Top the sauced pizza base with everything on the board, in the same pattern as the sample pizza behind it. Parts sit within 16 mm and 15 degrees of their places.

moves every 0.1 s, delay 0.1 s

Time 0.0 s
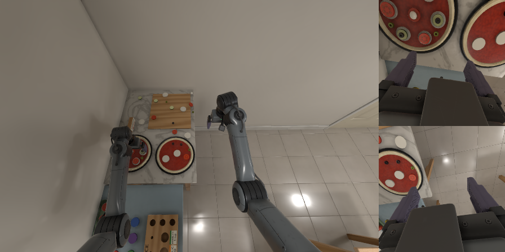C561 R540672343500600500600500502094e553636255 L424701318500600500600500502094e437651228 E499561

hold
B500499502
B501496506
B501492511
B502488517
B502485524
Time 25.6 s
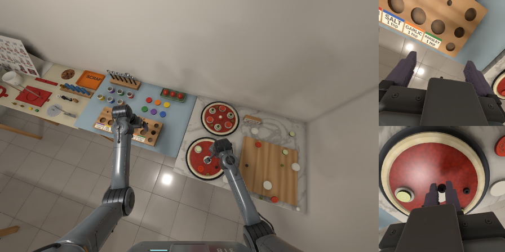C569 R540724295500600500577500436017e565656208 L429701326500600500600500499094e439651236 E500568

R456496520
R462502518
R469506514
R480510508
R489511505
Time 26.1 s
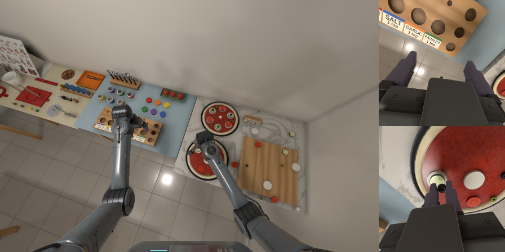C568 R521726303500600500576500436017e558654222 L429701326500600500600500499094e439651236 E500568

R496507502
hold
hold
hold
R500507500
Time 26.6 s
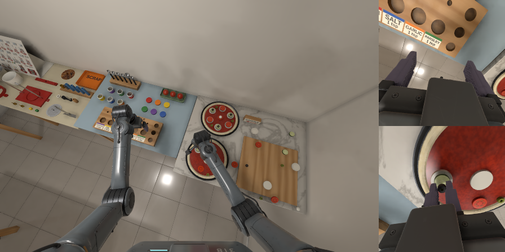C569 R520727304500600500576500436017e557654223 L429701326500600500600500499094e439651236 E500568

R500513500
R500512500
R500507501500500500504
R500504500
R500501500
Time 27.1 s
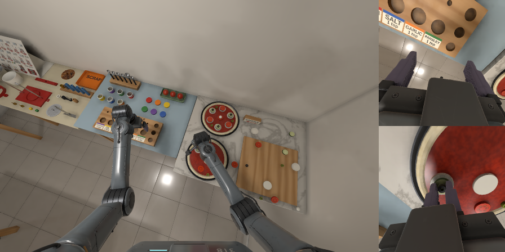C569 R520732304500600500576500436021e556653224 L429701326500600500600500499094e439651236 E500568

hold
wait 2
R500494500
R502487498500500500538
R508483491
R514483482
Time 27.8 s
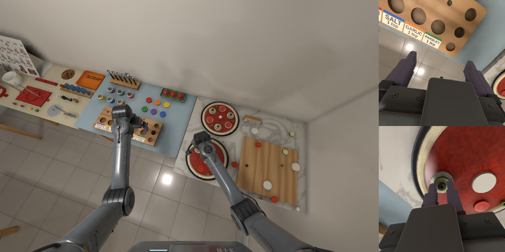C569 R521729303500600500576500436021e558654221 L429701326500600500600500499094e439651236 E500568

R520489473
R524497469
R522504472500500500500
R517509478
R511511486
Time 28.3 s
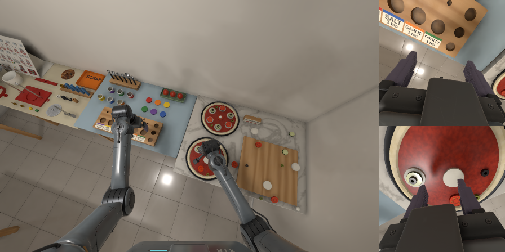C569 R532726289500600500577500436059e565656205 L429701326500600500600500499094e439651236 E500568

R506511493
R502507498
hold
R500500500
hold
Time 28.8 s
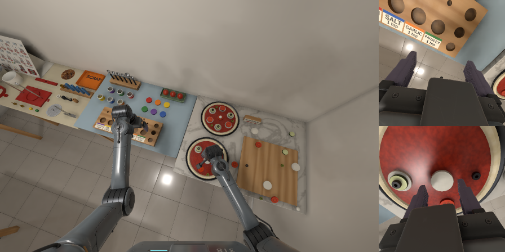C569 R534730286500600500577500436059e566655203 L429701326500600500600500499094e439651236 E500568

R500501500
R500507500
R500512500
R500513499
R500512500500500500489
R500509500
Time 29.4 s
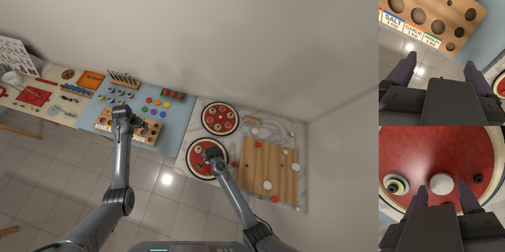C569 R534735285500600500576500436059e565656204 L429701326500600500600500499094e439651236 E500568

R500505500
hold
hold
hold
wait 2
R499493500
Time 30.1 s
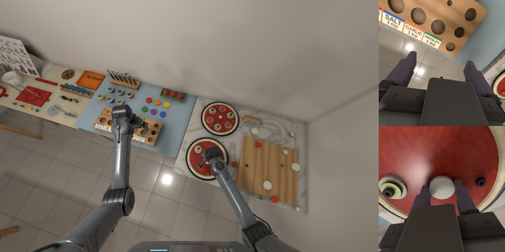C569 R534736286500600500576500436048e565656204 L429701326500600500600500499094e439651236 E500568

R497486500
R490479500500504500500
R481475501500509500500
R469478501500512500500
R463487501500513500500
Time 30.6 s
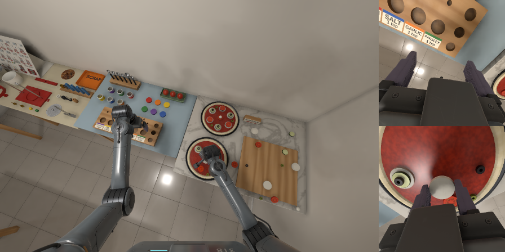C569 R525726286500600500569500427048e565656206 L429701326500600500600500499094e439651236 E500568

R467501501500511500500
R476514500500509500500
R487517500500507500500
R495514500500504500500
R500508501
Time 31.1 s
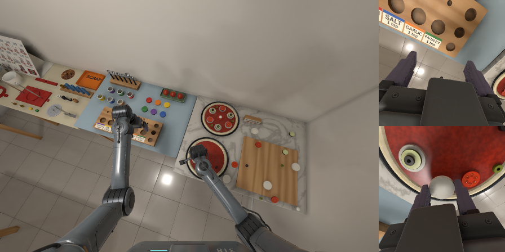C569 R514731286500600500556500417048e559655211 L429701326500600500600500499094e439651236 E500568

hold
hold
R500507500500500501500
R500513500e498500501
R500512499
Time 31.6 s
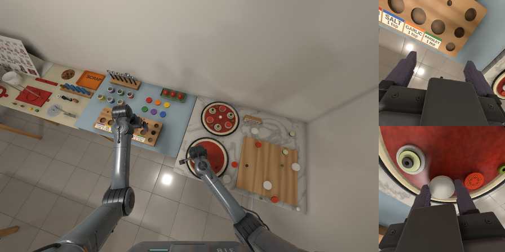C569 R514734286499600500556500417048e558655211 L429701326500600500600500499094e439651236 E500568

R501507500500500500506
R500503500
hold
hold
R500500500
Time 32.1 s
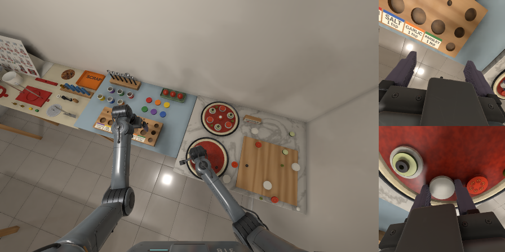C569 R514736286499600500556500417048e557655211 L429701326500600500600500499094e439651236 E500568

hold
hold
hold
R501492499
R504483498500500499495
R517481492501498498500
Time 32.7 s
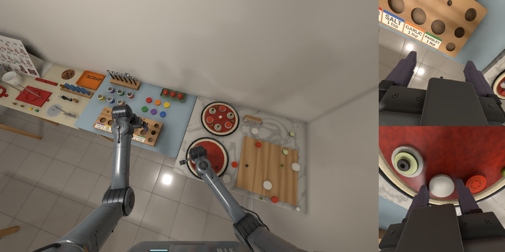C569 R515733286500600500556500417054e559655210 L429701326500600500600500499094e439651236 E500568

R532482485502495497500
R543486478503494496500
R547489475503493496500
R548492475503493496500
R549494475503493496500
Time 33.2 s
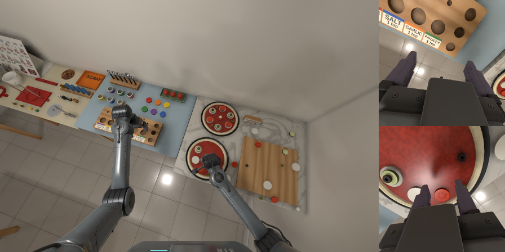C569 R537725274506600506565501424049e579654195 L429701326500600500600500499094e439651236 E500568

R550495476503493496500
R549495476503494496500
R548496476504494496500
R549497475504493496500e529476465
R549498475504493496500e525474465
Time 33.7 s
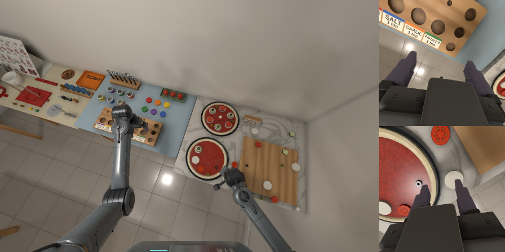C569 R564723260512598514574500433049e596643175 L429701326500600500600500499094e439651236 E500568

R549498476504494496500
R549498476504494496500
R549499476504493497500
R549500476504493497500e518467474
R549500475505494497500e523465480
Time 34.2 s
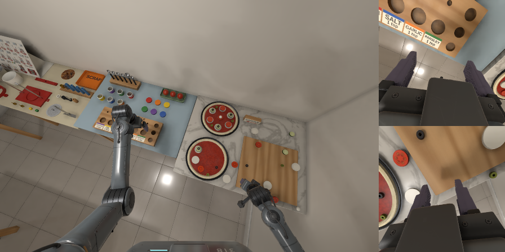C569 R591722247516596523582500443049e605627157 L429701326500600500600500499094e439651236 E500568

R549500476505494497500e523465484
R548502475504494497500
R548503476504493497500
R547504477505493497500
R542505479505495498500
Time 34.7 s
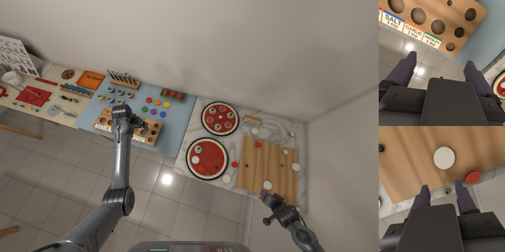C569 R618723233517592534589500454049e615609150 L429701326500600500600500499094e439651236 E500568

R535506482504496498500
R525508488502497498500e507493502
R515509492501498499500e505498504
R507505497e501501502
hold
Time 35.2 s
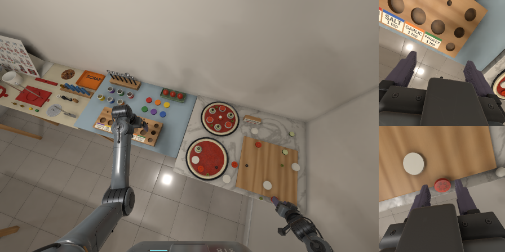C569 R630727227517591539591500459049e617605150 L429701326500600500600500499094e439651236 E500568

hold
hold
R499509503500494500500
R498518505500489500500
R499518505500492500500
R499515501500497500489
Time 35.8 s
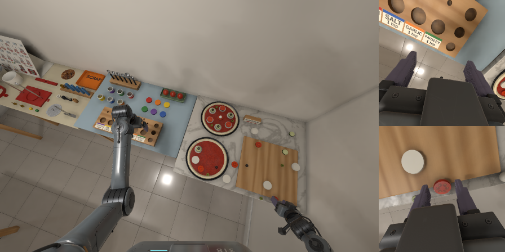C569 R630732228514591540595500468049e619609154 L429701326500600500600500499094e439651236 E500568

R500511499
R500507500
R500503500
hold
hold
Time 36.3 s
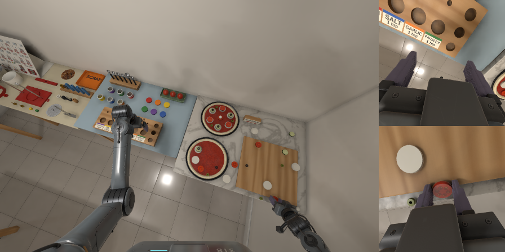C569 R630736229513590540595500469038e618612155 L429701326500600500600500499094e439651236 E500568

R498493501
R494486505499501500500
R483484511497501501500
R471485519495501502500
R463488525494502502500
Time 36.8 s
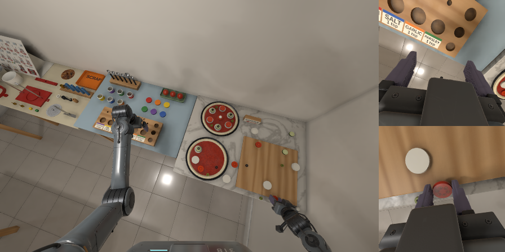C569 R622729233512592536595500468038e618610154 L429701326500600500600500499094e439651236 E500568

R458491528493503502500e499519514
R456494529493502503500
R457495529493502503500
R456497528493502503500
R455498528493502503500
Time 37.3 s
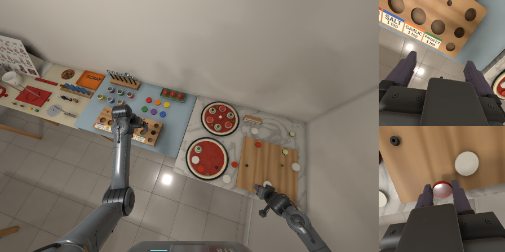C569 R601726247510596525593500464038e614624163 L429701326500600500600500499094e439651236 E500568

R456498529493503503500
R456499529493503503500
R455500528493502503500
R455500528493502503500
R456501528493502503500
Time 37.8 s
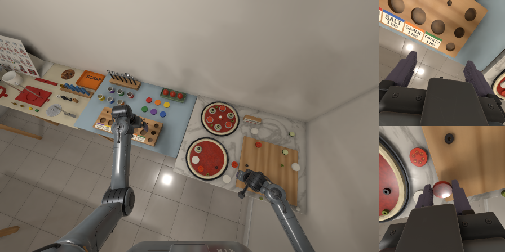C569 R577725263505599511592500460038e594646179 L429701326500600500600500499094e439651236 E500568

R456502528494502503500
R456502528494502503500
R456503528493503503500
R455504528493503503500
R457505528494502503500
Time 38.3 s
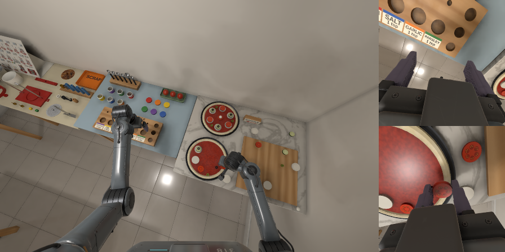C569 R552727279500600499590500455038e571655200 L429701326500600500600500499094e439651236 E500568

R463506524495502503500
R469507520495502503500
R478509514
R487509509499501501500
R496506503
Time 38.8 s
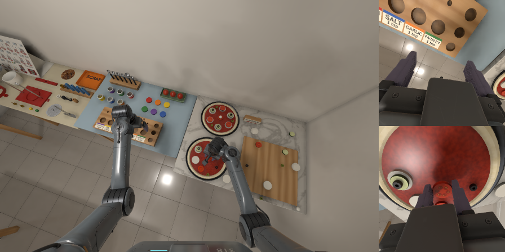C569 R535731291495599490588500453038e563655215 L429701326500600500600500499094e439651236 E500568

hold
hold
hold
R500507499500499500500
R500513498
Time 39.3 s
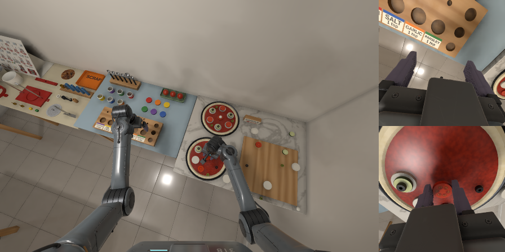C569 R534733291495599490588500453038e564655216 L429701326500600500600500499094e439651236 E500568

R500511498
R500507500500500500506
hold
R500501500
hold
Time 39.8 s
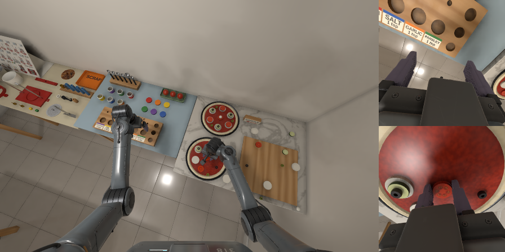C569 R534736290495599490588500453044e565655217 L429701326500600500600500499094e439651236 E500568

hold
hold
R500493500
R499486498500500500505
R494482491501499499500
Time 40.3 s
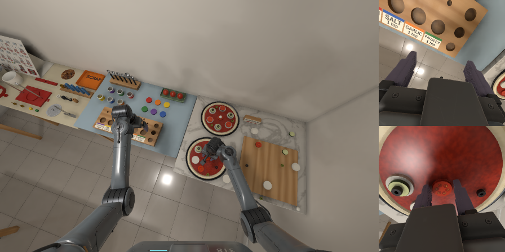C569 R534732290495599490588500453049e564655216 L429701326500600500600500499094e439651236 E500568

R489480483503498499500
R483483474504497498500
R481489469505496497500
R482497471505497498500
R485503476503498499500
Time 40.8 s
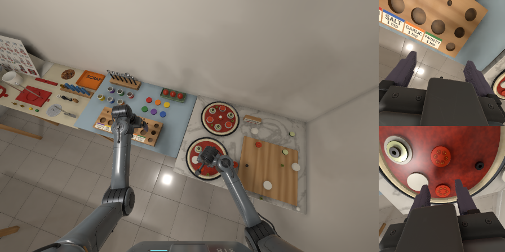C569 R525726277499600498591500458049e570655203 L429701326500600500600500499094e439651236 E500568

R490508485502498499500
R494509493
R498506497
hold
hold
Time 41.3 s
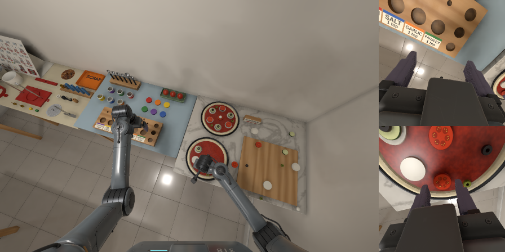C569 R522729272500600500591500459049e575655203 L429701326500600500600500499094e439651236 E500568

hold
R500507500
R501514499e508499509
R501514499
R501511501501500500489
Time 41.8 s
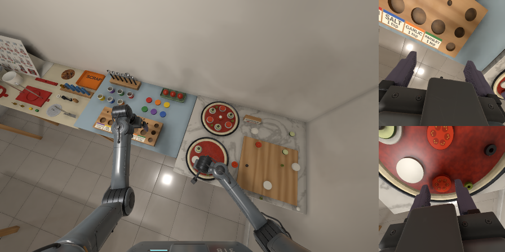C569 R523734272500600500591500459049e577655206 L429701326500600500600500499094e439651236 E500568

R499509500
R500506500
hold
hold
hold
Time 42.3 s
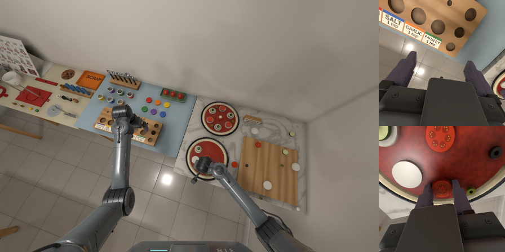C569 R523737272500600501591500459038e578655208 L429701326500600500600500499094e439651236 E500568

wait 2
R499493501
R498485503
R493480512
R488480521499500500500
R484486528
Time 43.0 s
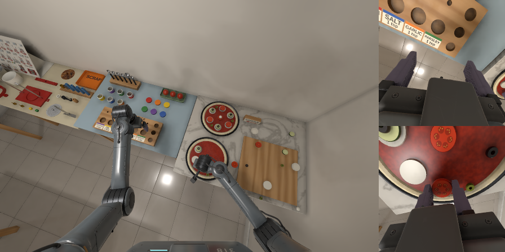C569 R520729277500600500591500459038e572655208 L429701326500600500600500499094e439651236 E500568

R484494527
R489503520
R494508511
R498506504
hold
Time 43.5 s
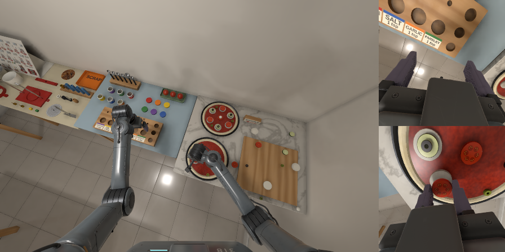C568 R514729286500600500591500459038e566655217 L429701326500600500600500499094e439651236 E500568

hold
hold
R500507500
R500514500
R500512500
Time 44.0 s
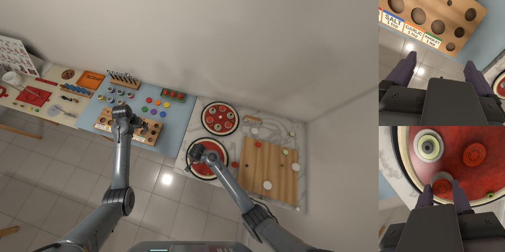C569 R515733286500600500591500459038e567655219 L429701326500600500600500499094e439651236 E500568

R500507500500500500505
hold
hold
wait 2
R500501500
hold
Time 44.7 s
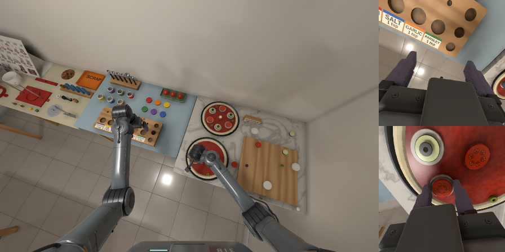C569 R515735286500600500591500459043e567655220 L429701326500600500600500499094e439651236 E500568

R500500500
hold
R500499499
R501492499
R503484497500498501483
R510480488499493501500
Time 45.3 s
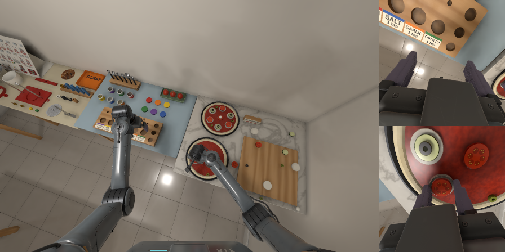C569 R515732286500600500592500460043e567655217 L429701326500600500600500499094e439651236 E500568

R518480478498487500500
R526486471498483500500
R529493469497482500500
R528501469497483500500
R524507473497486500500
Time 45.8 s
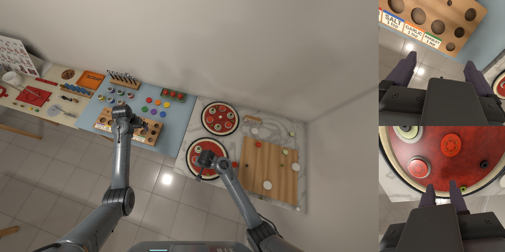C569 R528725271499600496599500489026e570655199 L429701326500600500600500499094e439651236 E500568

R518511481498490500500
R509512490499494500500
R503508496499497500500
hold
hold
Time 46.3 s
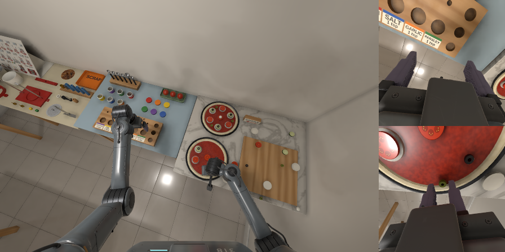C569 R533729265500600493600500500026e574654197 L429701326500600500600500499094e439651236 E500568

hold
R501507500e508500508
R501513500
R501513501
R499512500500500500490
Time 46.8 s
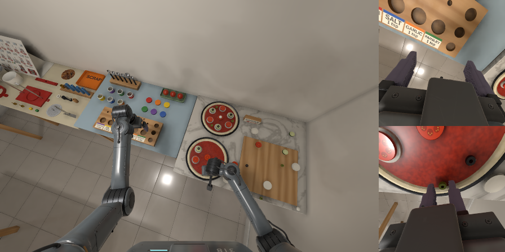C569 R533733265500600493600500500026e578654200 L429701326500600500600500499094e439651236 E500568

R499509500
R500505501
hold
hold
hold
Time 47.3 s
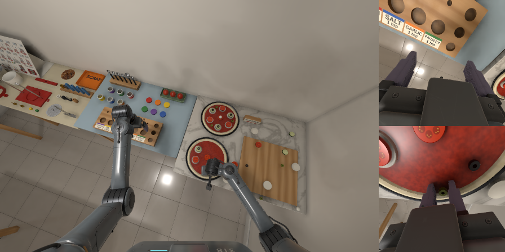C569 R533736265500600493600500500026e580654202 L429701326500600500600500499094e439651236 E500568

hold
hold
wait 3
R500500500500499500500
hold
hold
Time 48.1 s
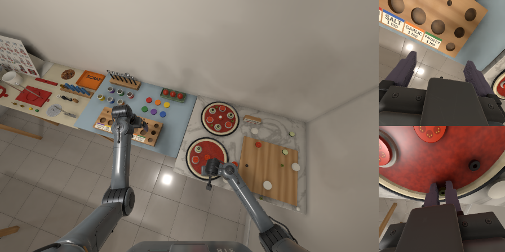C569 R533736265500600493600500501016e580654202 L429701326500600500600500499094e439651236 E500568

R500500500500500500503
hold
R500500500500500500497
hold
hold
R500500500500500500496
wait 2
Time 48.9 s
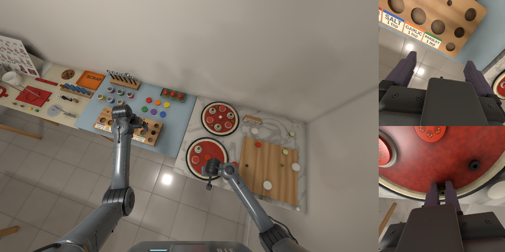C569 R533736265500600493600500501016e580654202 L429701326500600500600500499094e439651236 E500568

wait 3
R499493500500501500500
R498486501500502500500
R497487501500508500500
R496491503500515500500
R495494503500518500500
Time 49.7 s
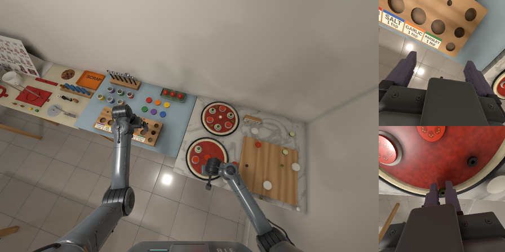C569 R532731266499600493599500488016e575655198 L429701326500600500600500499094e439651236 E500568

R494495503500518500500
R494496504500518499500
R493496504500518499500
R493496504500518500500
R493497504500518500500
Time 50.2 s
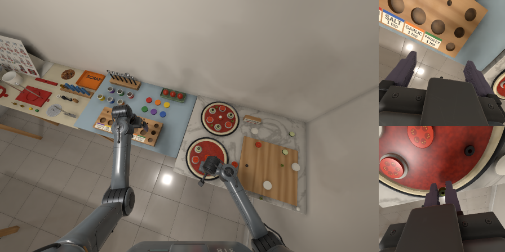C569 R528729268497600494589500454016e571655196 L429701326500600500600500499094e439651236 E500568

R493498505500518500500
R492498505500518500500
R493499504500517500500
R493500504501517500500
R493500505501518500500
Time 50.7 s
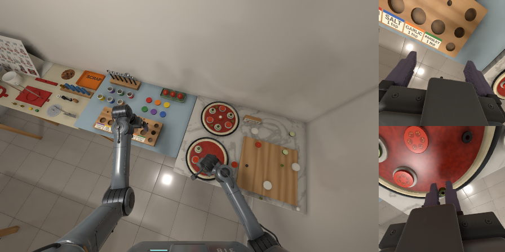C569 R525728270495600495571500430016e568655196 L429701326500600500600500499094e439651236 E500568

R493500505500518500500
R492501505500518500500
R492502505500518500500
R493503505500518500500
R494504504500517500500
